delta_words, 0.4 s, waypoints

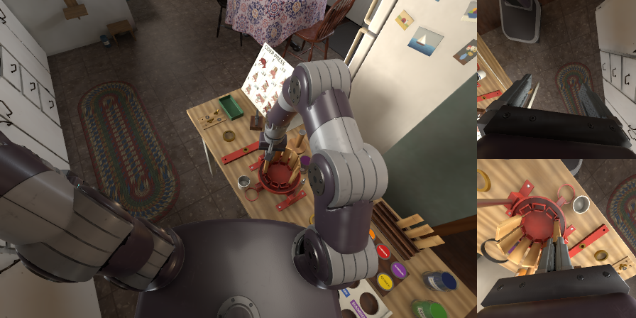R 123 733 440, 0 100 0, -100 0 10, 7. L -437 591 199, 0 100 0, -100 0 0, 94. Base. Camera 962, 0 87 50, 100 0 0

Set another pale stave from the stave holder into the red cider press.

R right 1 down 7 close 7 L right 0 tipaway 0 B500500500
